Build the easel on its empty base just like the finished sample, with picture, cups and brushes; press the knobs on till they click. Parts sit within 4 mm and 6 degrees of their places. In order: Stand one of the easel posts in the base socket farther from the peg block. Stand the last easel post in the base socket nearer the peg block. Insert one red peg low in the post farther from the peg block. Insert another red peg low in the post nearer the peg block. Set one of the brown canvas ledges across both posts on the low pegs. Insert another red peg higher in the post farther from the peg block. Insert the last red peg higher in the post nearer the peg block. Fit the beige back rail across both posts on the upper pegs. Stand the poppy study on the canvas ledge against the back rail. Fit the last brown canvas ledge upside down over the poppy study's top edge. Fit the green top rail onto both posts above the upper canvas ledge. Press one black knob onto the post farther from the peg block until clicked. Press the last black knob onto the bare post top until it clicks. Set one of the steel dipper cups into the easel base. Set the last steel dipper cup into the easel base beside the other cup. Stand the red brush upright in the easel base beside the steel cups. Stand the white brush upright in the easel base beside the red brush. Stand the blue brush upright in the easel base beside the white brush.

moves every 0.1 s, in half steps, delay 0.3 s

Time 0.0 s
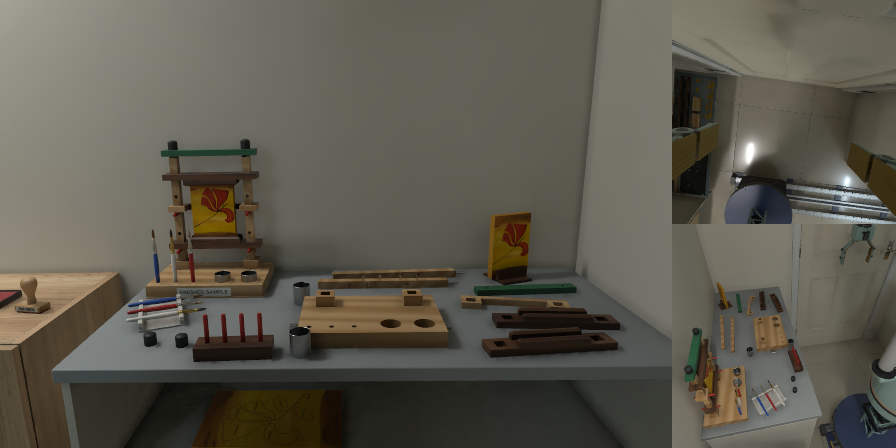C513 R604551299500600500498500400176e515389309

hold
B500500503
B500498511
B500496522
B500495532
B500494542
B499492551
B499490559
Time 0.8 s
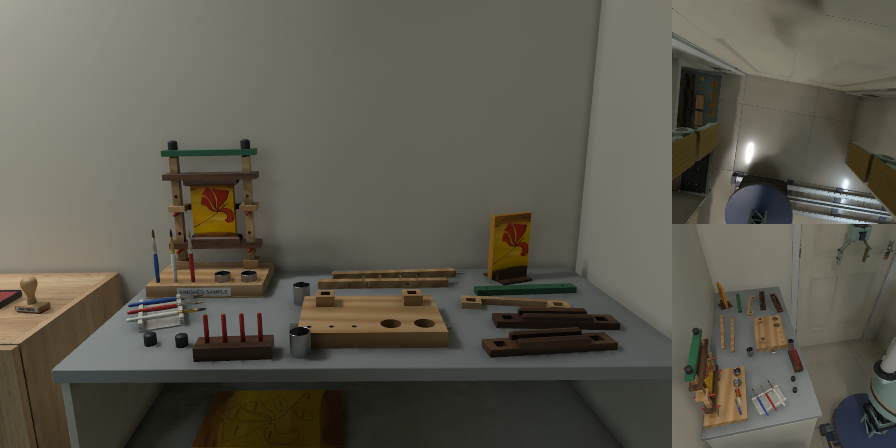C513 R605551310500600500504500400176e516389315

B499489566
B498489571
B497488575
B496487578
B495487579
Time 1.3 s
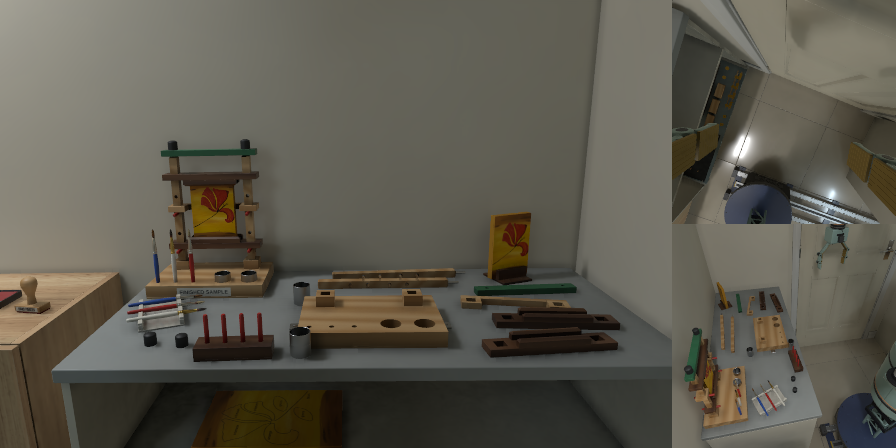C513 R602551353500600500527500404176e514390337

B495488577
B495489575
B494490572
B493491567
B494492561
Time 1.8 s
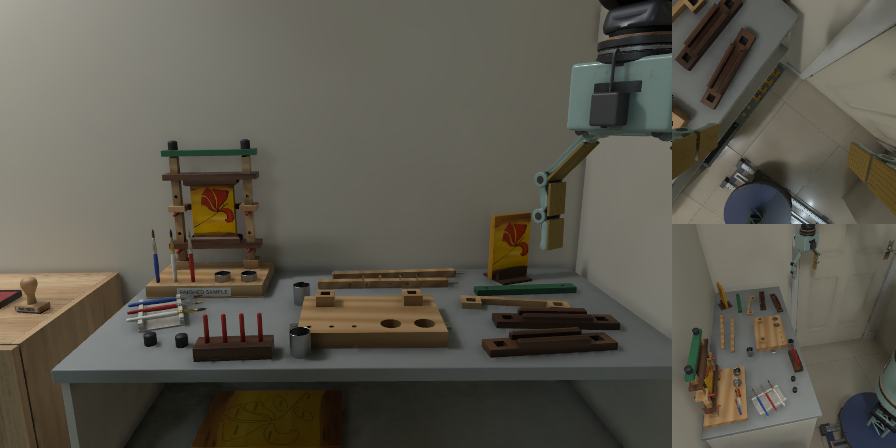C513 R582551404500600499554499416176e502390363

B495493553
B495495544
B496497534
B498498524
B499499513
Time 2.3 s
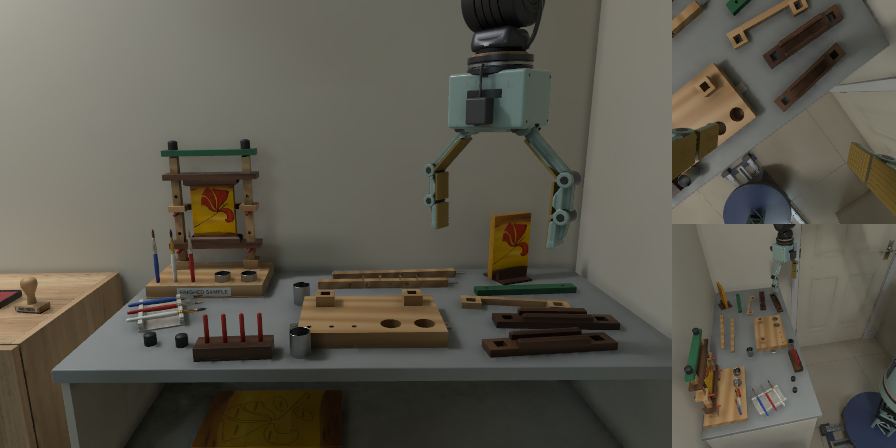C513 R555551437501600499571499430176e487390380

hold
hold
hold
hold
hold
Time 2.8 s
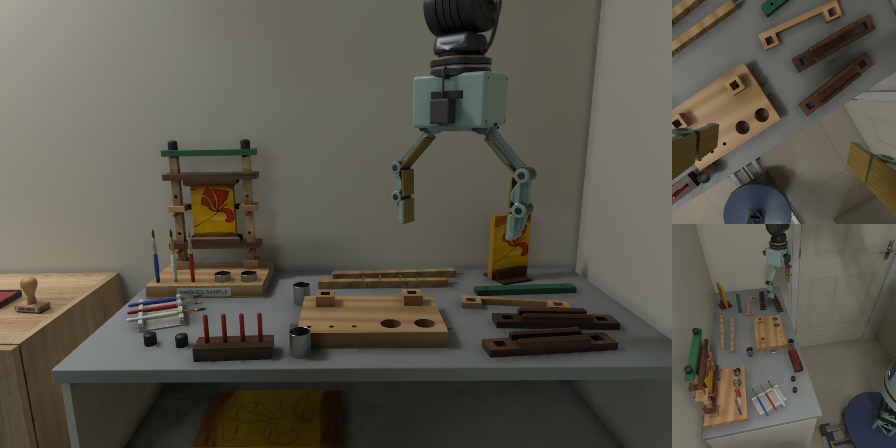C513 R549551443500600500574499433176e483389383

R493506516498504502500
R485514536495510505474
R474526561492518510500
R466532579491524514460
R460538590492526518460
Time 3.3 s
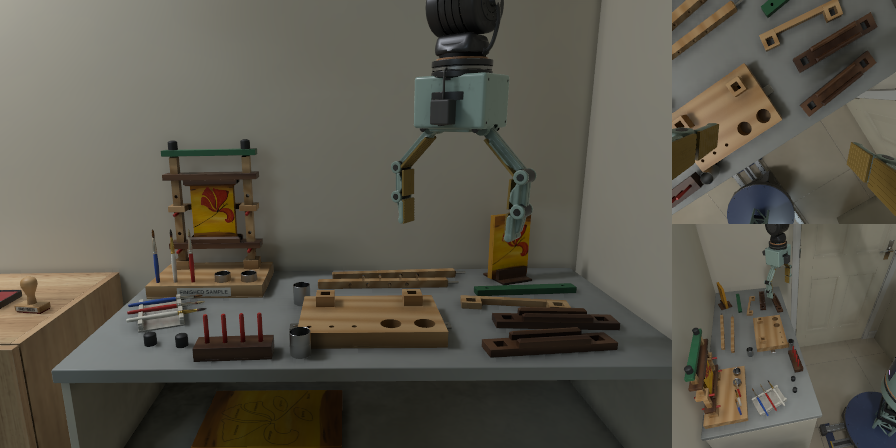C513 R548552447498600498572500430176e484392386

R459542593492528520460
R458542591494530520460
R459542593494530520460
R457542593494530522460
R457542593496530521460
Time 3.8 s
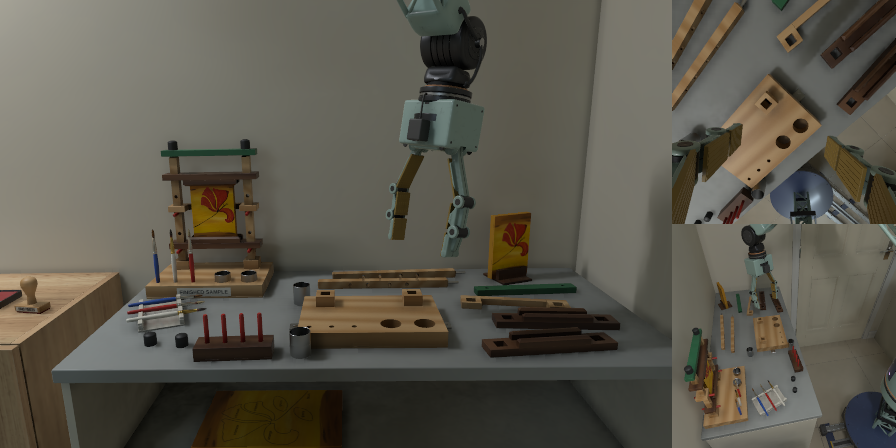C513 R536563473479597491549502413101e489412405

R456540591496530521460
R456540591497530523463
R454542592499530523500
R454540592499530523500
R456536589498528521500
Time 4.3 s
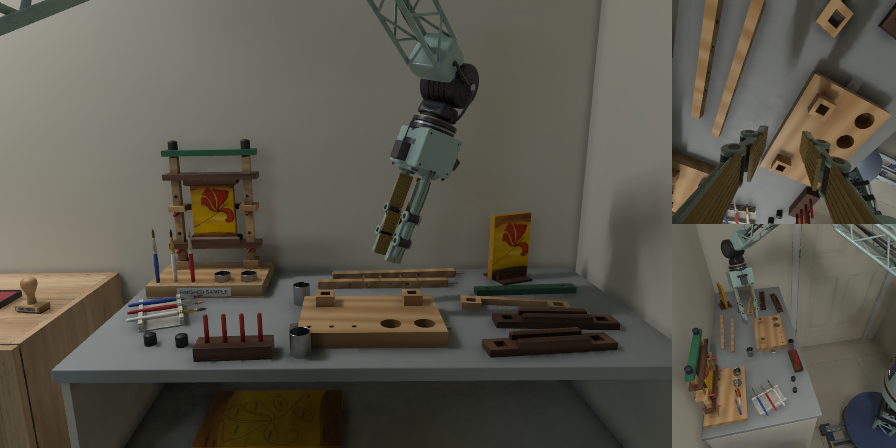C513 R525573495461592491525501403037e494438422

R459538585500526520500
R465528565501520516500
R477518544503514512500
R489508523
R497502507505504503500
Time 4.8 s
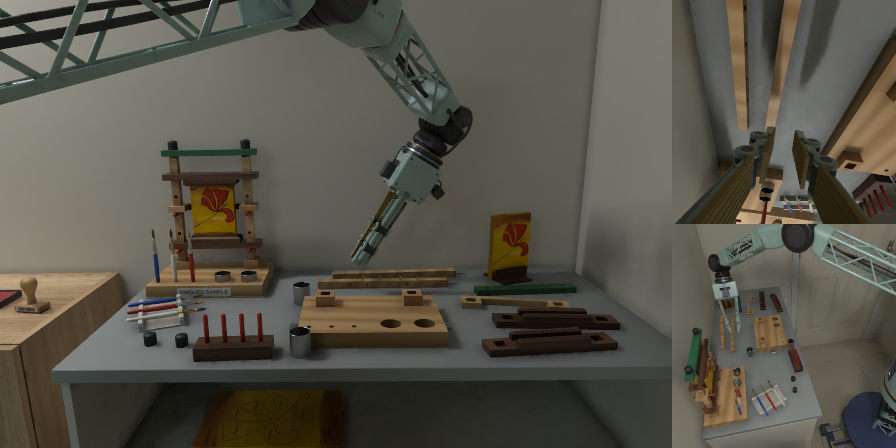C513 R513583518445584497503498400029e495464433

hold
hold
hold
hold
R500516500
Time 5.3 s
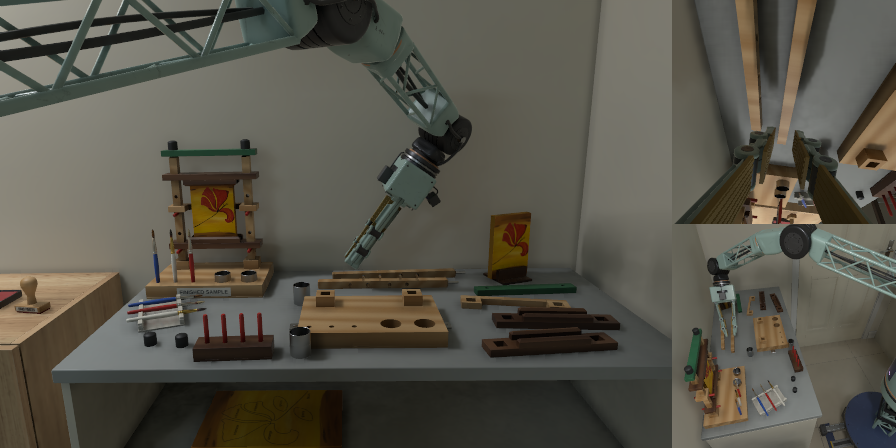C513 R512584521443582500499500400029e496466433

R500534500
R500544500
R500542500500502500500
R500536500
R500532500
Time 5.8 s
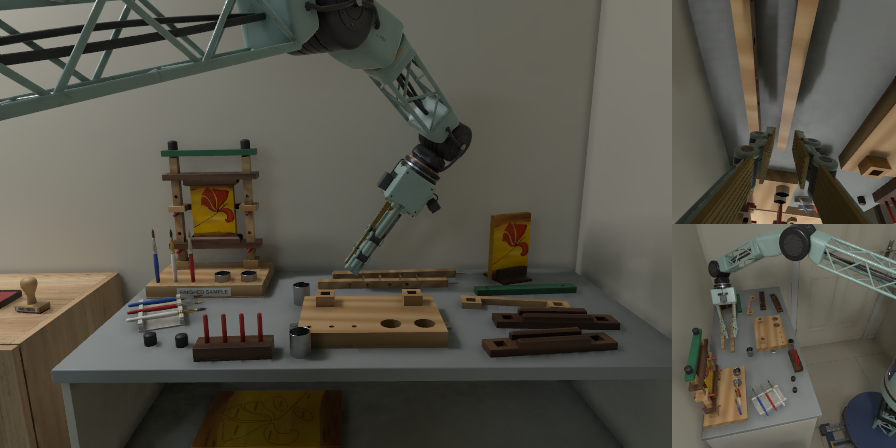C513 R511590521442582500499500400029e497470434

R500518500
hold
hold
R500500502500500500480
hold
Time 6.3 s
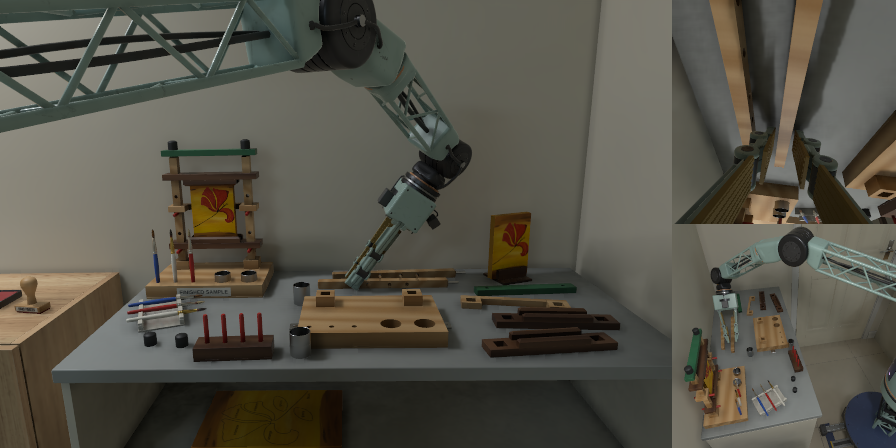C513 R511596520442582501498500400029e497474435

hold
hold
hold
hold
hold
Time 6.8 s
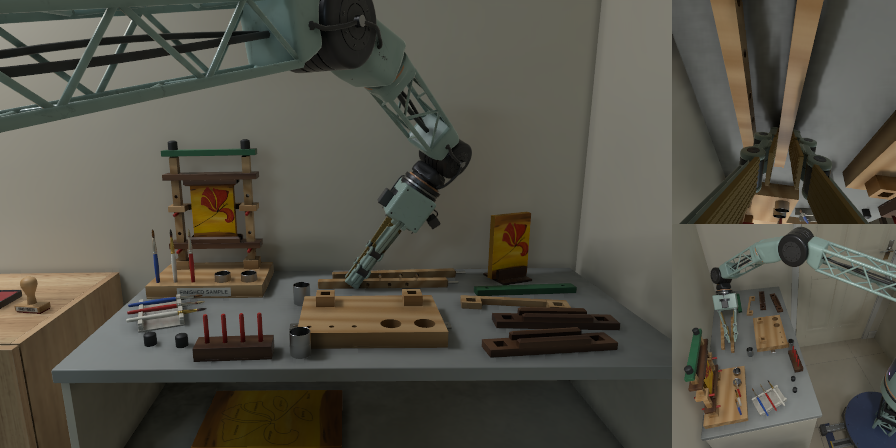C513 R511596521442582501498500400018e497474435

hold
R500482500
R500464498502500498500
R501452485499500486500
R504452472497500476500
R507446466495498466500
R510446463494498462500
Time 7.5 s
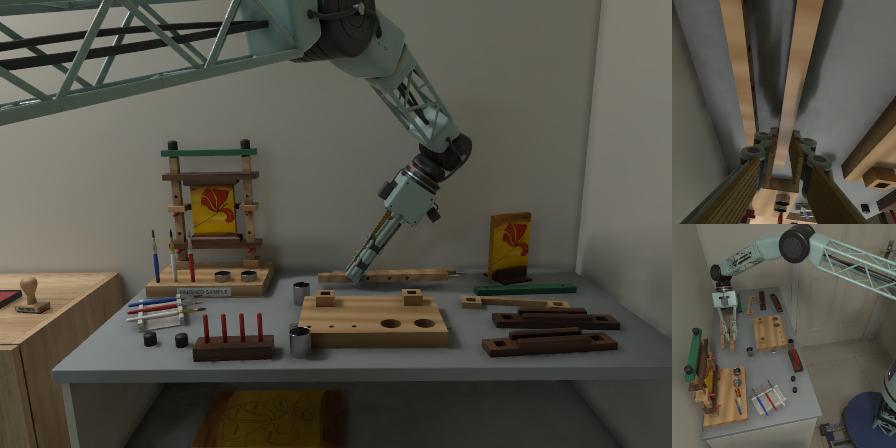C513 R512590520445583502498501400018e496465433

R508452463493498460500
R511456465493498460500
R513460466493498460500
R514462468493498459500
R514464468495500460500
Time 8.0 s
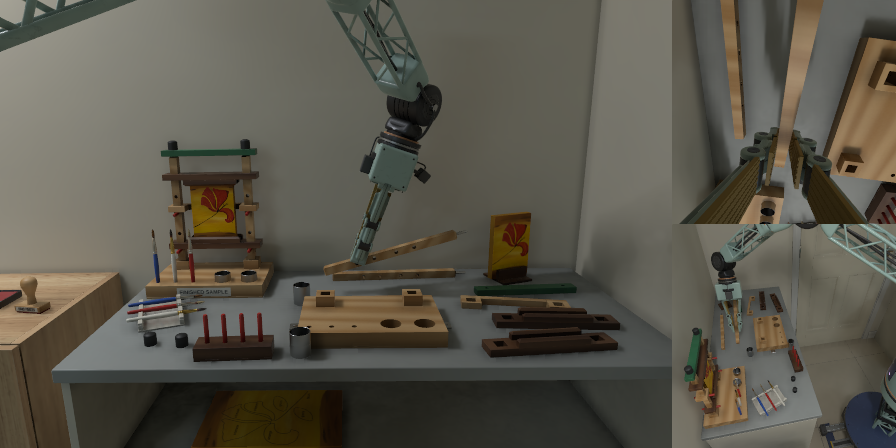C513 R515576509477597500497500400018e482432427

R514466470495500460500
R514470470495498460500
R514474470493498460500
R516476472495500460500
R516478472495500460500
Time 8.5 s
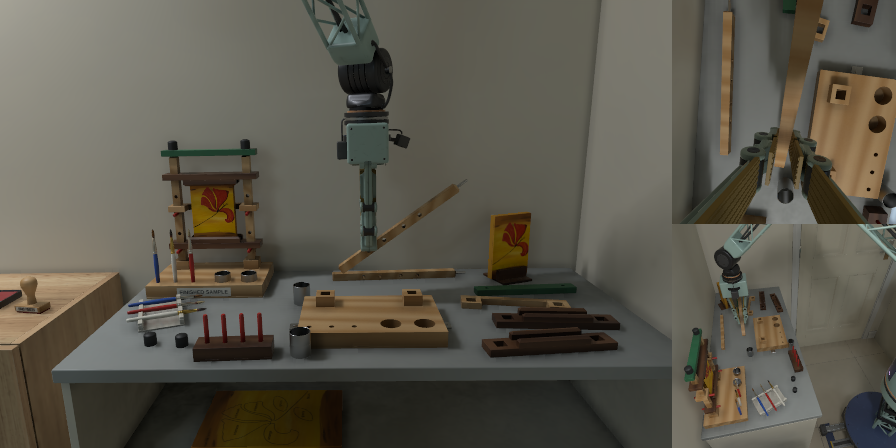C513 R518568501508600499497499400018e466411421

R516482472495500460500
R516484472497500460500
R516488472497500460500
R517488474498500462500
R519490473498500462500
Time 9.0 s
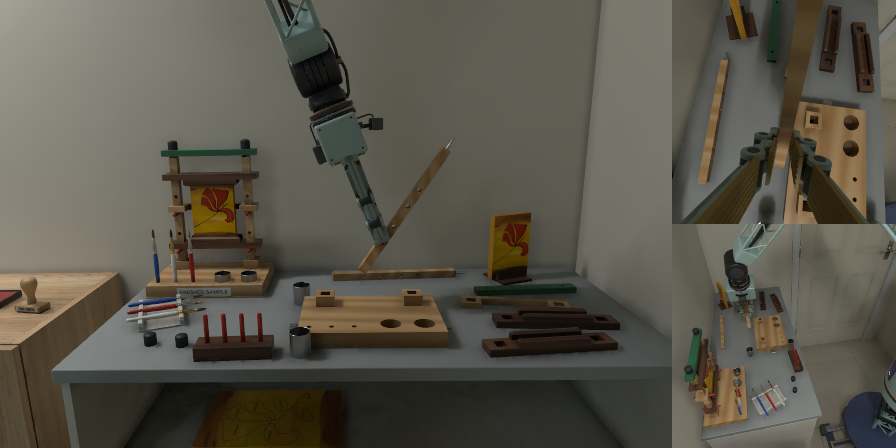C513 R523563493542591498497499400018e453402419

R520494471497500460500
R520498469497500460500
R521504467497502460500
R521510467499502467500
R519516467499500476500
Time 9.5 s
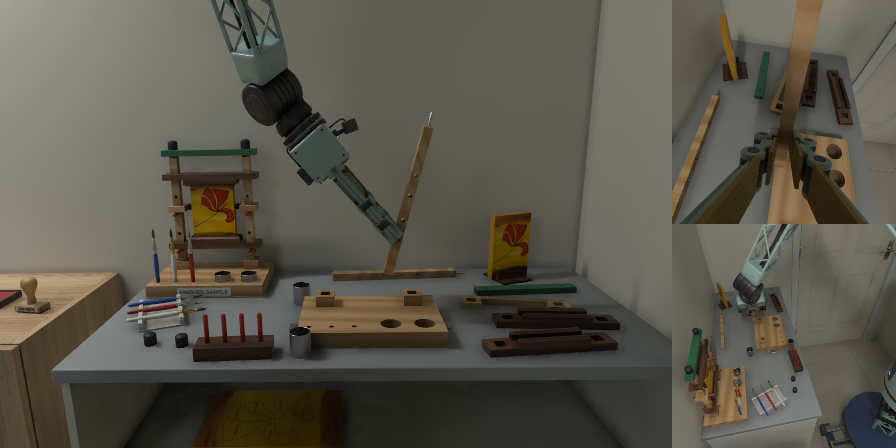C513 R528560484570572499498500400018e445403423

R513520477499500486500
R505524493
R500516500
hold
hold
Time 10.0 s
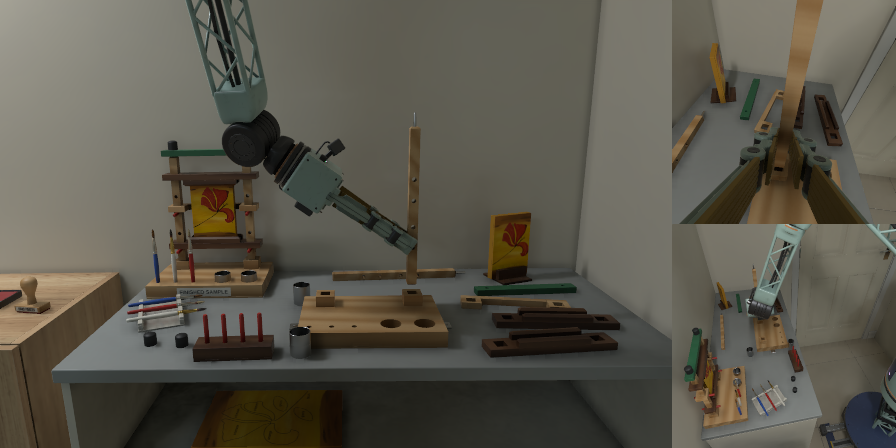C513 R532566478582558499498500400018e445410429

hold
R502510500
R502518500
R502520500
R500518500
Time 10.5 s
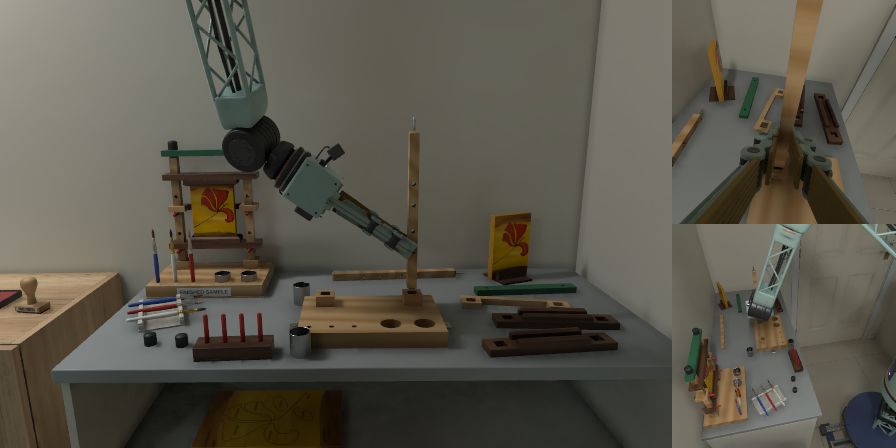C513 R532566478581558498498500400018e446411430

R498526500
R500534500
R500538500
R500534500
R498528500
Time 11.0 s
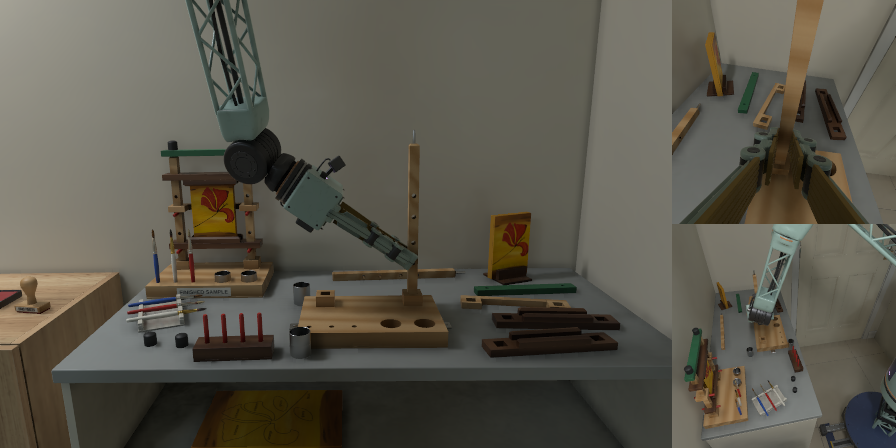C513 R532573478582558498498500400018e447417434

R500520500
R500512500
hold
hold
R500500500500500500510
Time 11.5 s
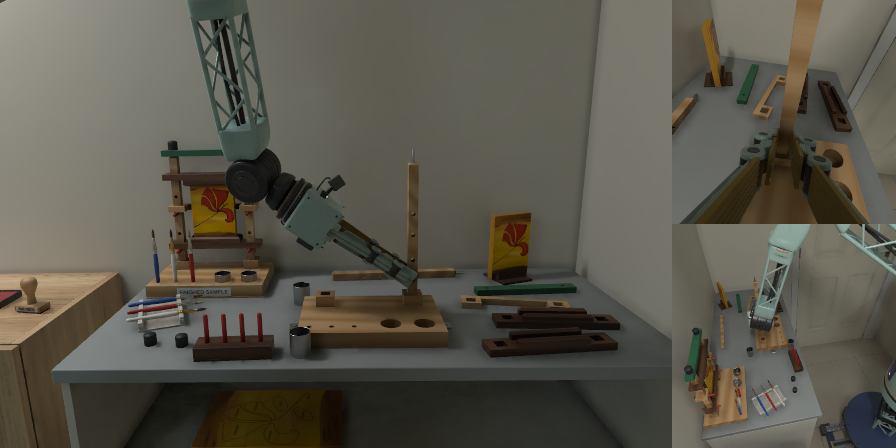C513 R532580478582558498498500400018e448422437

hold
hold
hold
hold
hold
hold
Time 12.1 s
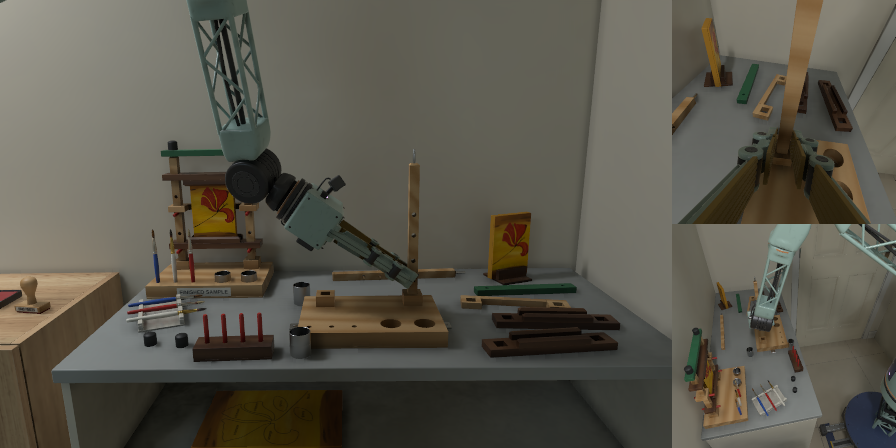C513 R532580478582558499498500400028e448422437

hold
R486490501
R470480502
R459472507498500502500
R460478515497502507500
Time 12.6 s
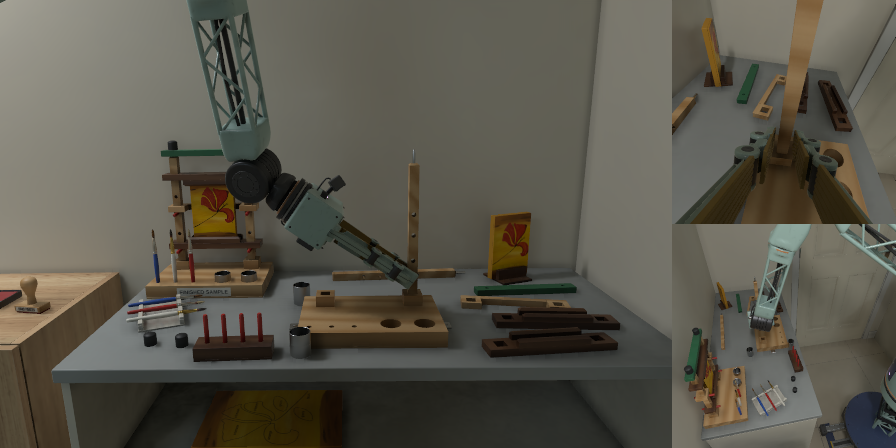C513 R532580478582558498498500400028e447421437

R470490541498506517500
R478504568496508528504
R486512575497506535500
R490512568500504537507
R494508559502502538500
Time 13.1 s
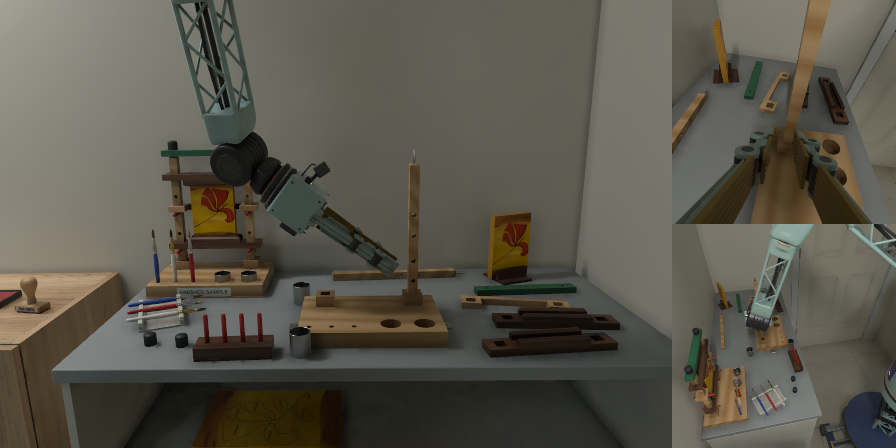C513 R522575484577564496496499400028e442416435

R497508554502500538500
R500506549504498538500
R500508545507498540504
R501508543508498539500
R503508540508496539500
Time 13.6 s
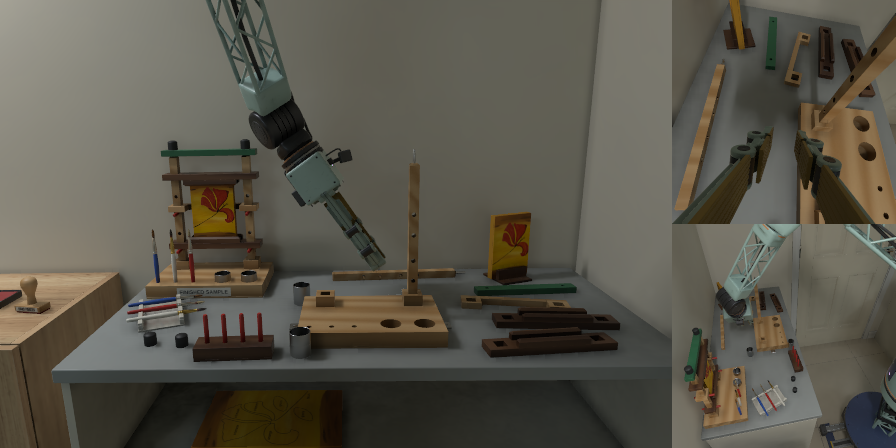C513 R519578501552585491493494400035e450418434

R502508538508494539500
R504508536510496539504
R502508538510496537500
R502508538510494537500
R502510538510494539500
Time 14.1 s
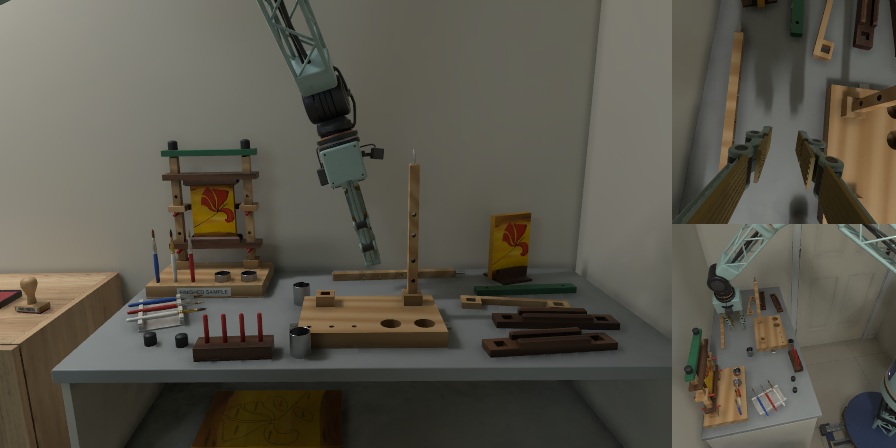C513 R519579512520598495497496400042e464424432

R504508536512496538500
R502508538512496538500
R501508541512494538500
R501510543512494538500
R501510541512496534500
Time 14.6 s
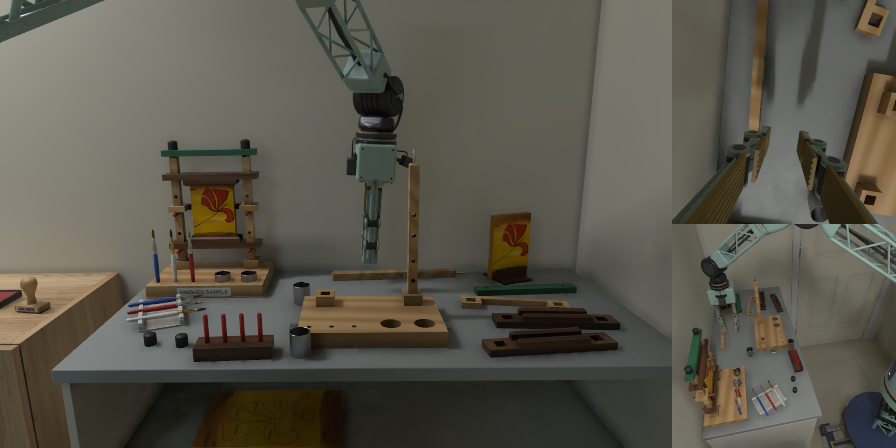C513 R519581522487599502501502400043e479440433

R499508535512498528500
R498506527509498521500
R501504514
hold
hold
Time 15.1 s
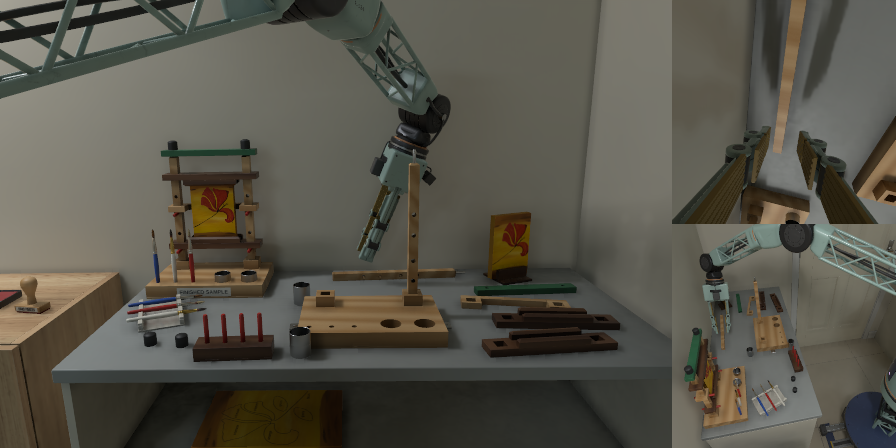C513 R518582533460591508504510401043e491463436

hold
hold
hold
R500516500
R498534498
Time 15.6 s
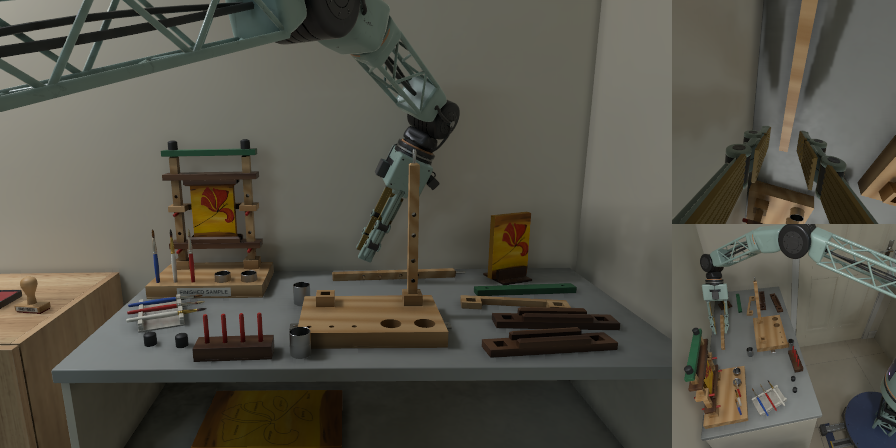C513 R519583534457590509504512401043e492464436

R498544500
R498542500502500500500
R500540500
R500532500
R500516500
